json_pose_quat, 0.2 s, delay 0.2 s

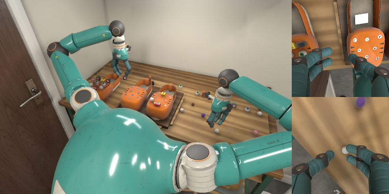R 411 -196 77, 0 0 -100, 95 -31 0, 23, tips 0 -20 146, 12 19 147, -12 19 146. L 378 311 184, 0 0 -100, 1 -100 0, 30, tips 0 24 145, 12 -23 146, -12 -23 146. Base. Camera -213 -284 678, 62 47 -62, 58 -81 -3
{"right": {"position": [0.411, -0.196, 0.077], "rotation": [0.001, 0.810, 0.586, -0.001], "gripper": 0.023, "thumb": [0.000, -0.020, 0.146], "index": [0.012, 0.019, 0.147], "middle": [-0.012, 0.019, 0.146]}, "left": {"position": [0.378, 0.311, 0.184], "rotation": [0.000, 1.000, 0.003, -0.002], "gripper": 0.030, "thumb": [0.000, 0.024, 0.145], "index": [0.012, -0.023, 0.146], "middle": [-0.012, -0.023, 0.146]}, "base": [0.000, 0.000, 0.000]}

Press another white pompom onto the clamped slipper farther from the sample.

{"right": {"position": [0.414, -0.214, 0.073], "rotation": [0.001, 0.820, 0.572, -0.001], "thumb": [0.000, -0.021, 0.146], "index": [0.012, 0.020, 0.147]}, "left": {"position": [0.378, 0.311, 0.183], "thumb": [0.000, 0.024, 0.146]}}
